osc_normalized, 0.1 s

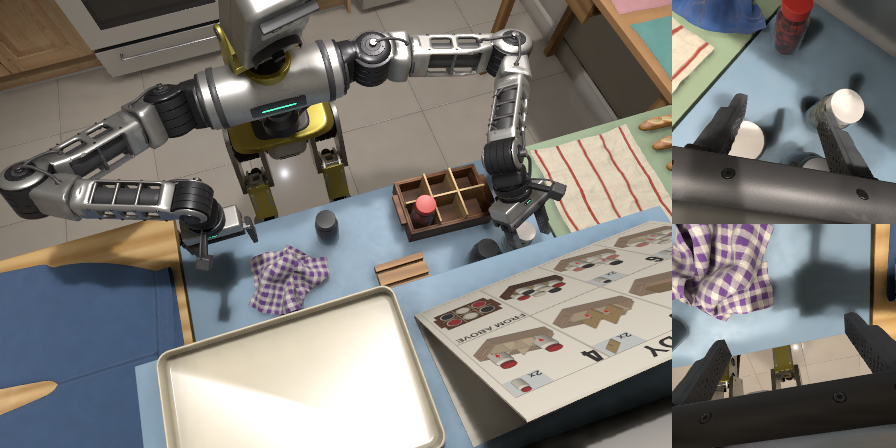R 327 -188 982, 0 0 -100, 0 -100 0, 110. L 506 428 980, 62 28 -74, 41 -91 0, 69. Base. Camera 713 -22 1849, -38 7 -92, 28 96 -4

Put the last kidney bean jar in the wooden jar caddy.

[0.000, 0.000, 0.000, 0.000, 0.000, 0.000, -1.00, 0.090, 0.041, -0.033, 0.000, 0.000, 0.000, -0.25, 0.000, 0.000, 0.000]
